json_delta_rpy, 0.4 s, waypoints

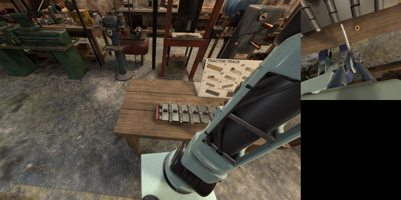R 174 -239 100, -19 3 -98, -16 -99 0, 8. Base. Camera -4 130 641, 64 -5 -77, -8 -100 0

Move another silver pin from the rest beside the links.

{"arm": {"position": {"x": -4.5, "y": 22.0, "z": -20.4}, "rotation": {"roll": 0.4, "pitch": 0.1, "yaw": -0.4}, "grip": 0.00}, "base": {"forward": 0.0, "left": -0.2, "turn_left": 0.0}}
